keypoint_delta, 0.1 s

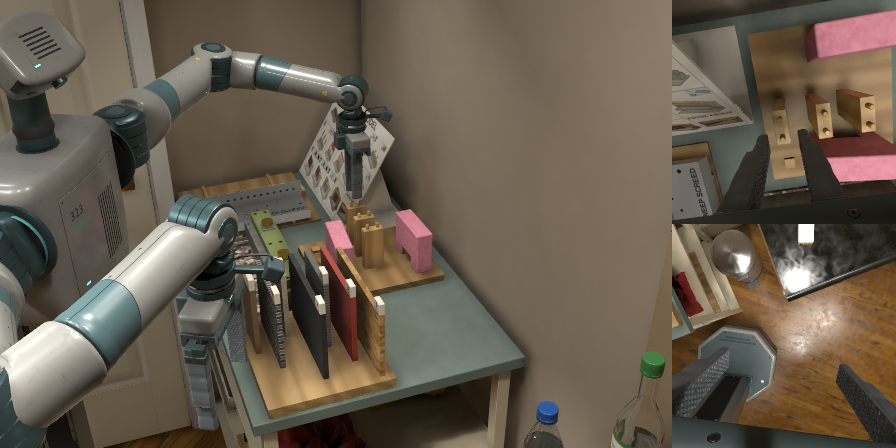R -184 766 870, 0 100 0, -19 0 -98, 128. L 10 970 1820, -1 100 -1, 31 -1 -95, 34. Base. Camera 1146, -2 51 86, 100 4 0

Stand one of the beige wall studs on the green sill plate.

R500500500 L504511504501499502500499501 B500500500
